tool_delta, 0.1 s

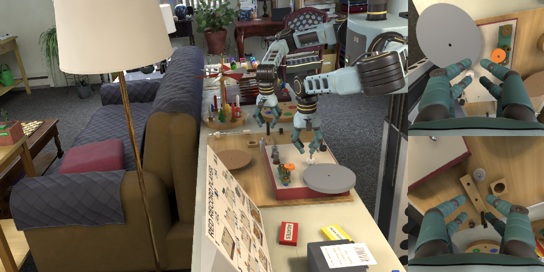R 208 648 1491, 1 100 1, -90 0 43, 33, tips 19 -25 131, 19 24 131, -19 25 131, -19 -25 131. L 289 602 1151, 1 100 2, -98 1 17, 14, tips 18 15 131, 19 -15 131, -19 -15 131, -19 14 131. Base. Camera 772, -4 42 91, 100 10 0

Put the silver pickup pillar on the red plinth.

R527513517499501461501t500500500i500500500m500500500r500500500 L564504491500500461499t500500500i500501499m500501499r500500500
